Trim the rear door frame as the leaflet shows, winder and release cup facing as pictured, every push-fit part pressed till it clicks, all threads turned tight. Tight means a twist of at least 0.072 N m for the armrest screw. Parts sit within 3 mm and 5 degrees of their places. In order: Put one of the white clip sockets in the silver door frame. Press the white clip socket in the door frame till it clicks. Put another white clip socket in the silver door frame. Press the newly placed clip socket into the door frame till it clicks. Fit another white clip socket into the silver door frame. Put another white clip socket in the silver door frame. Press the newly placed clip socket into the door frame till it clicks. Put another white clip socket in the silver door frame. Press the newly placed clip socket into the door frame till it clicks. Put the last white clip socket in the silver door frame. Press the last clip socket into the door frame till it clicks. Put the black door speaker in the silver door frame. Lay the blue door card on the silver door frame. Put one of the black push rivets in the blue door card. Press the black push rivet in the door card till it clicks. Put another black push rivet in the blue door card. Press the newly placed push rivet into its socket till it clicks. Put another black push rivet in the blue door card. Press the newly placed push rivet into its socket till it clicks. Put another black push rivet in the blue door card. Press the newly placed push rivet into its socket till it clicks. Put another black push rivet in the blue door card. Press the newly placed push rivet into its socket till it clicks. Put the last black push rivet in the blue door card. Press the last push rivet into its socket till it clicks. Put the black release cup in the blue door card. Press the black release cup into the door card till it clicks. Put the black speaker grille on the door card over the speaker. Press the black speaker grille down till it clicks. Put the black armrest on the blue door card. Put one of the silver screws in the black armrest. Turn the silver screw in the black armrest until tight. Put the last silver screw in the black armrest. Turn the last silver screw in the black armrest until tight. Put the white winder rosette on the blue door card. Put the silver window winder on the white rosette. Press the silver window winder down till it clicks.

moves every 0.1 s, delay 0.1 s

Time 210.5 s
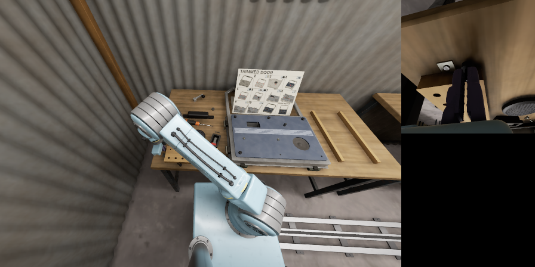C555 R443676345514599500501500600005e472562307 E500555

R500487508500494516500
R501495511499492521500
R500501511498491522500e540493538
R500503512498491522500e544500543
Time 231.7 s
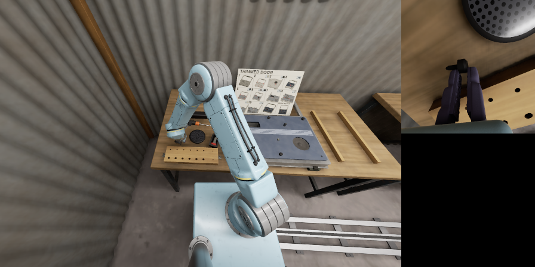C555 R472677357508597525595500469010e505555334 E500555

R500510500
R500507500
hold
R500501500
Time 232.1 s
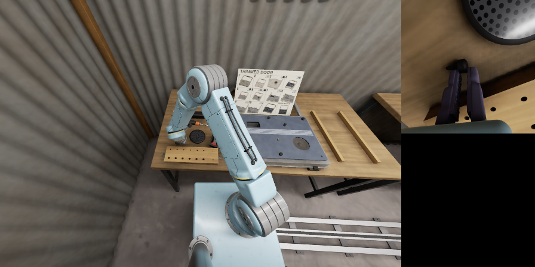C555 R472680357508597525595500469010e503558335 E500555

hold
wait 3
R501500500500500500510
R501500499500500500505
R501501499500500500507
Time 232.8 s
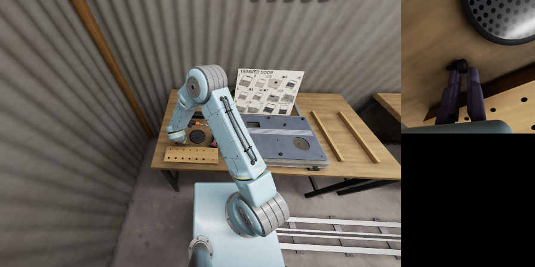C555 R472681357508597525595500469015e503558335 E500555

hold
hold
R501500500
hold
hold
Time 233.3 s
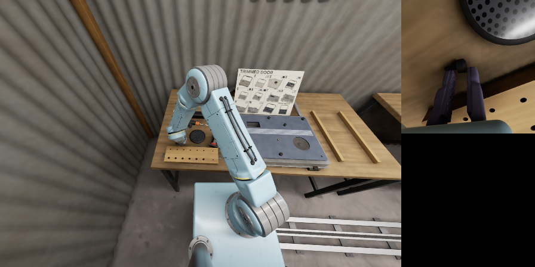C555 R472681357508597525595500469017e503558335 E500555

hold
R500497500
R500493500499502500507
R500489500498510501500
R499488500497519502500
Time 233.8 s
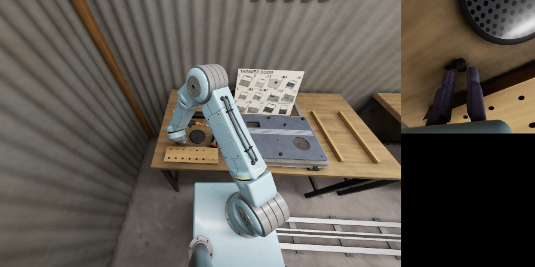C555 R473679357508597524595500468021e504558335 E500555

R499488500496527502500
R499489500496532503500
R499489500496534504500
R499490500496534504500
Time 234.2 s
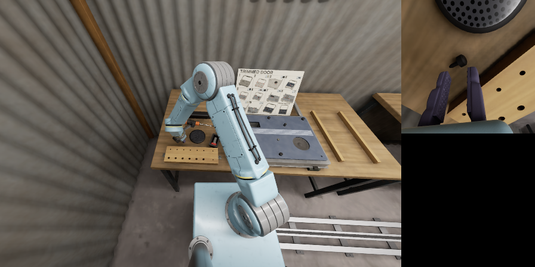C555 R472674357512598514571501430024e509556336 E500555

R498490501496534504500
R497490500497534505500e512497503
R498489500498533505500
R498489501499533505500
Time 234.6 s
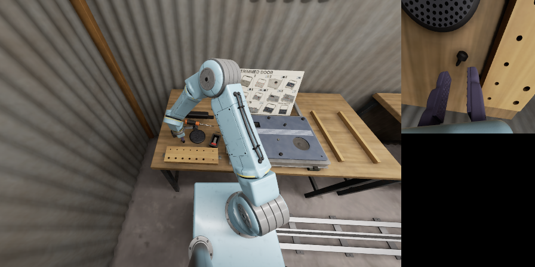C555 R471669357510600503527500404024e514554337 E500555

R497490501500533506500
R498493501500530505500
R499499501500524504500
R499505501501517503500
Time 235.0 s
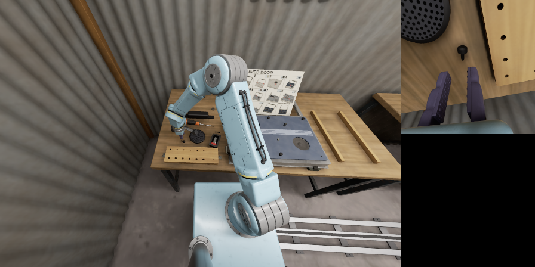C555 R470666357503600499485500401024e515552336 E500555

R499510501501509501500
R499512500500503500500
R500508500
R500503500
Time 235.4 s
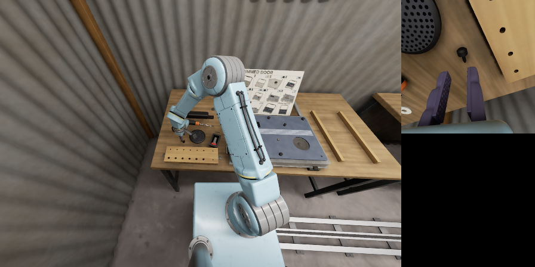C555 R470670358500600500468500405024e513553336 E500555

hold
R500500500
R501501500501500501500
R501505500502500507500
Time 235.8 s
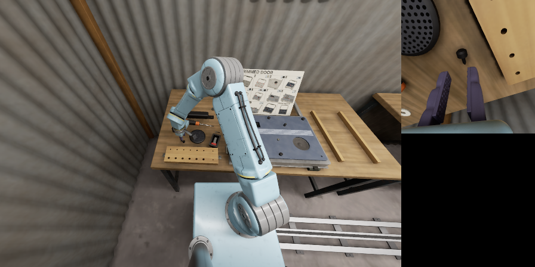C555 R470670358500600500468500405024e513553336 E500555

R501510499504500512500
R503513499506501515500
R502514498506500517500
R502514497506500517500
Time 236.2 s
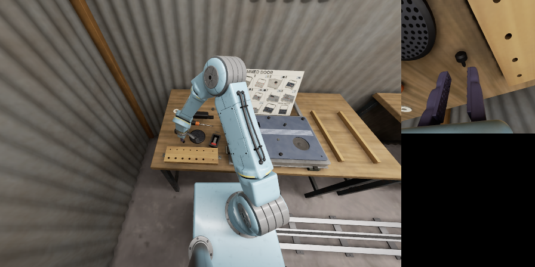C555 R471674358485599505468500405024e515553337 E500555

R503514498505501515500
R501513498504500512500
R502512500503500507500
R500508501502500503500
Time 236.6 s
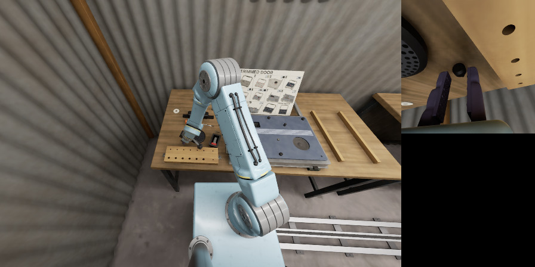C555 R472681357462592512468499405024e510556337 E500555

R499505499
R501502500500500500476
hold
hold
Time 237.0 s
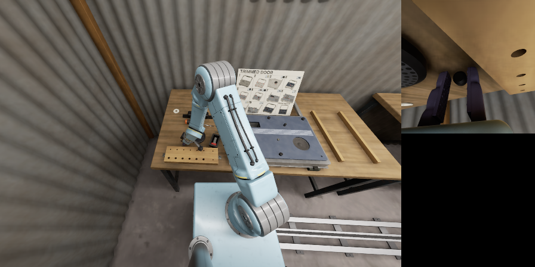C555 R472682357461591513468500405023e509557337 E500555

hold
hold
hold
R500491500
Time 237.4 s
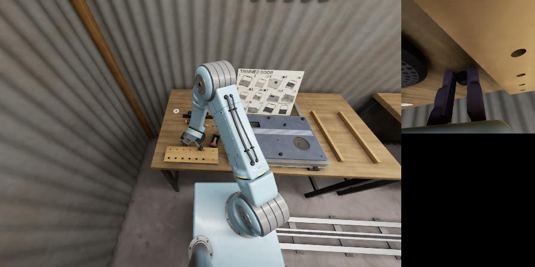C555 R472682357461591513468500405016e509557338 E500555

R501480500
R511467499499500498500
R520459497498500496500
R527459496498500495500
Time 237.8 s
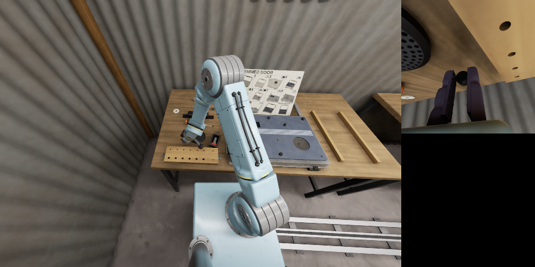C555 R475672356463592513468500405016e521547334 E500555

R530464496498500494500
R534467496498499493500
R542467494497499492500e552480483
R551467492495500489500e548479476
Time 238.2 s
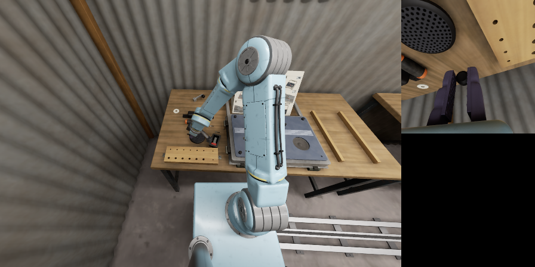C555 R486658355470595511468501405016e538539330 E500555

R558475490494499487500
R562485489494499485500
R567493489493499483500
R570498488493499482500
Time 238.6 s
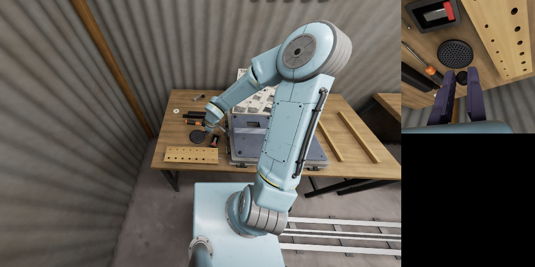C555 R515646351492600503469501405016e558530318 E500555

R571501489493499481500
R572501489493499481500
R572500488493500481500
R573499488493500480500e507500497
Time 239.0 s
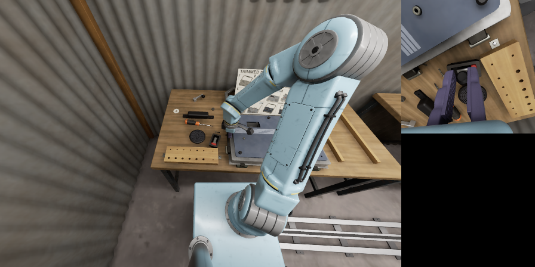C555 R546646347519598494470500405016e561528314 E500555

R571499489494499480500
R571499489494499481500
R572499488493499481500
R572499488493499481500
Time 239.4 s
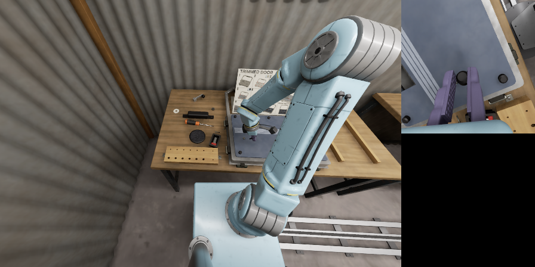C555 R576645343545588486470500405016e564529315 E500555

R572498489494499480500
R571498489494499480500e515513515
R570499489494499481500
R569501490494499482500
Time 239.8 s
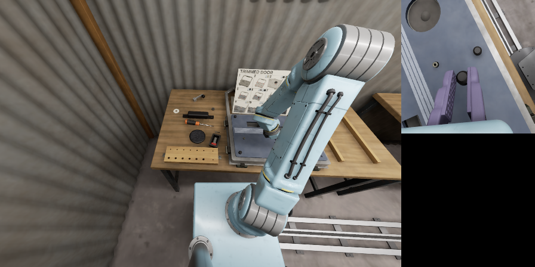C555 R603645339566573480471500404016e568532319 E500555

R566502490495498484500
R563504490496498485500
R559508490496499487500
R553512492496499489500e526527516
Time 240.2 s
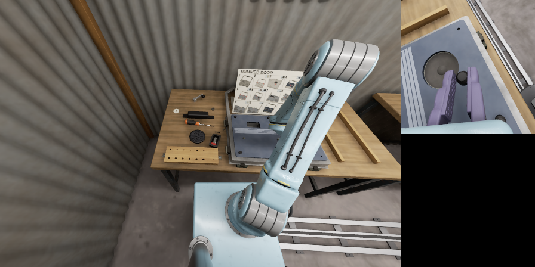C555 R635646335582551476472500404016e579544329 E500555

R544516492498499493500
R533519492499500496500
R522518494
R514515496
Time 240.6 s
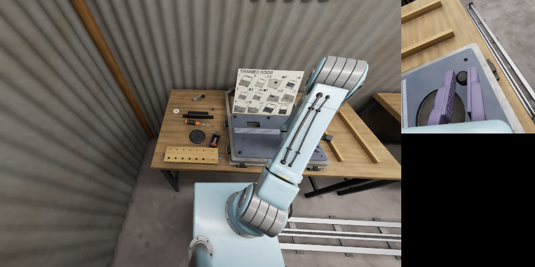C555 R651651333587543475472500404016e587552332 E500555

R506508498
hold
hold
hold
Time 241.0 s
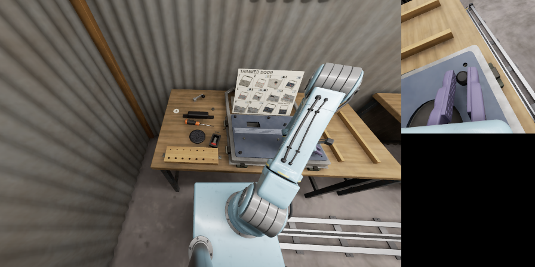C555 R655656332587543475473500404016e590556334 E500555

R505501498
R510501497
R516502496
R519503496
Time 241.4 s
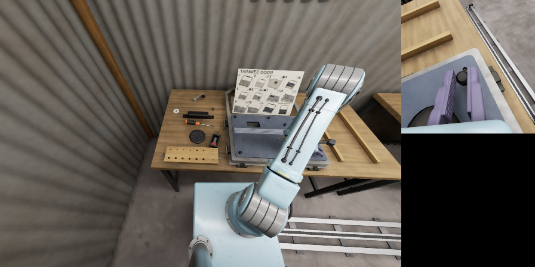C555 R658656331587543475472500404016e591557334 E500555

R517503496
R511502497
R504503499
R501506499
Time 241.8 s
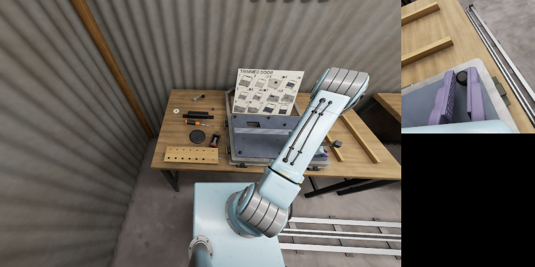C555 R664657330587543475472500404016e595559333 E500555

R500510499
R500512500
R501511500
R500507499
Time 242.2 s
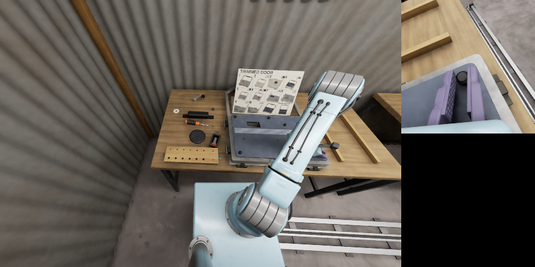C555 R664662330587543475473500404016e597563334 E500555

R501503499
hold
hold
R501503499500500501510
R501503499500500501507
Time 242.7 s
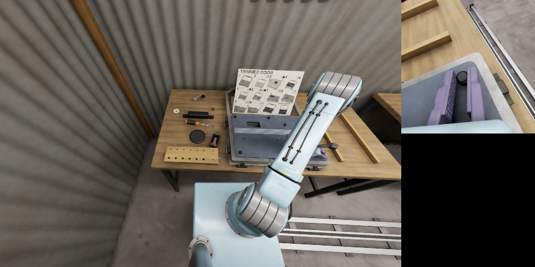C555 R664662330587542475473500404016e597563335 E500555

hold
hold
R501496499500500501500
R501490498501500505500
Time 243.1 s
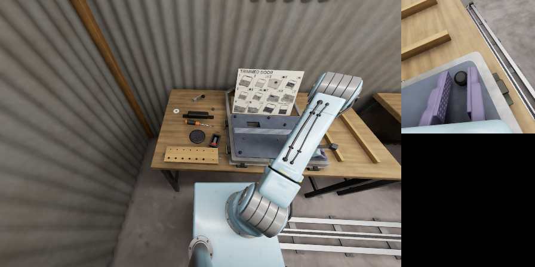C555 R664662330587543475473500404023e597563335 E500555

R500487498502500506484
R500491499
R499498500
R500504500
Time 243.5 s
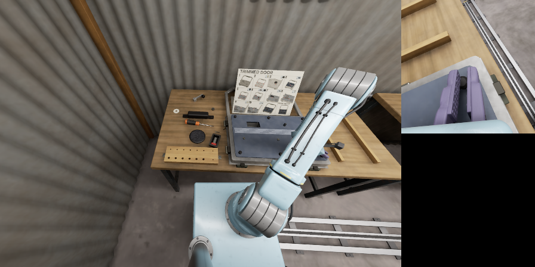C555 R664658329584549476473500404005e597557330 E500555

R500507500
R500508500
R500509500
R500513500
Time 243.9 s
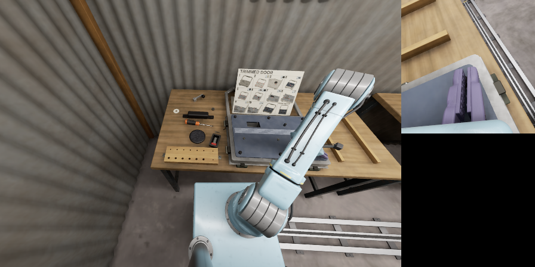C555 R664660329584548476472501404005e598559331 E500555

R500514500e507509501
hold
hold
hold
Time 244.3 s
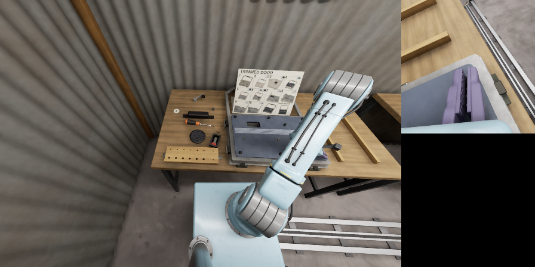C555 R665660330586546476472502404005e599560332 E500555

R500504500
R498493501
R487481505500496505500
R473473510501492507500
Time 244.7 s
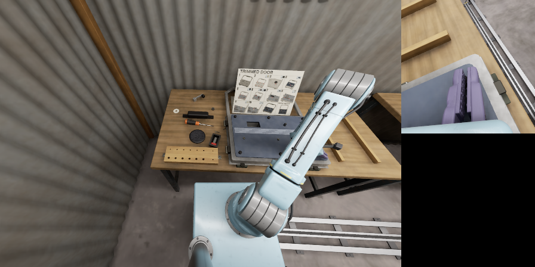C555 R664659329585548476473501404005e597558330 E500555

R455478517502487510500
R442488523502483512500
R437494526501480513500
R437497529500478515513
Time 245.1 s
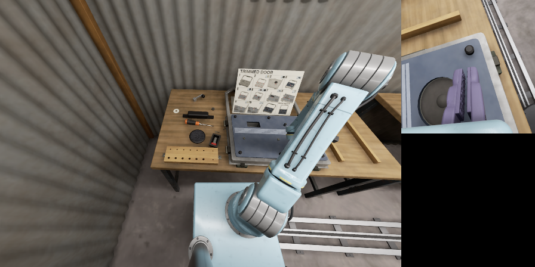C555 R642650337579561496495500400005e583540321 E500555

R439500530499478517500
R439502531498477517540
R435503532496475517540e483486490
R432503530494475517537
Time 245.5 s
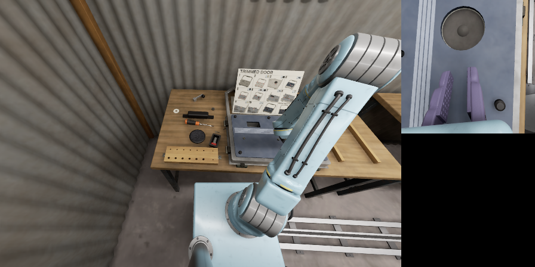C555 R614650349560578518529500404035e574532316 E500555

R432503523493476516500
R431502519492475516500
R440501513492479513500
R452501510493483510500e486497501
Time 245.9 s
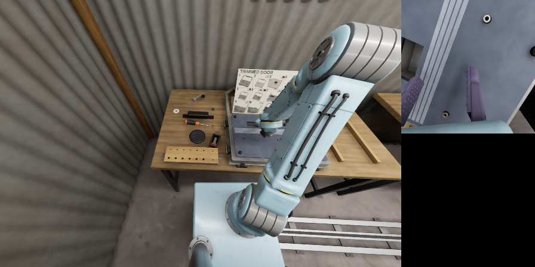C555 R585651358532591525562499421065e564529315 E500555

R456502508493485509500e502500500
R457502507492485508500e512503501
R454503508491484508500e515507506
R451505509491483508500e516511512
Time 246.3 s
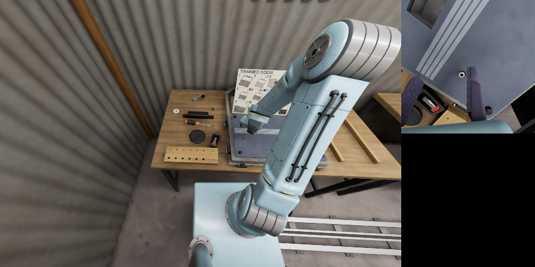C555 R566652360516597519579499438065e566530316 E500555

R446510512490483507500
R440517515489483507500
R444521515490485506500
R457521511493488504500
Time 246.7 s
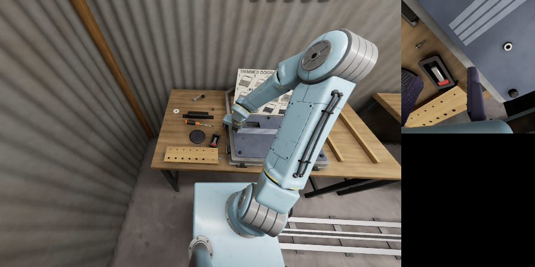C555 R544656364504600508591499458065e569537325 E500555

R474519507496493502500
R487516504498497501500
R496510501
hold
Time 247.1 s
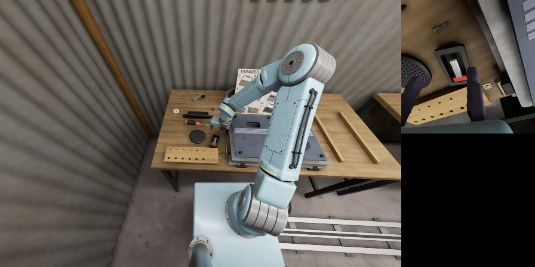C555 R531665367500600500595500469065e566547336 E500555

hold
hold
R499506494
R496513487499499500500
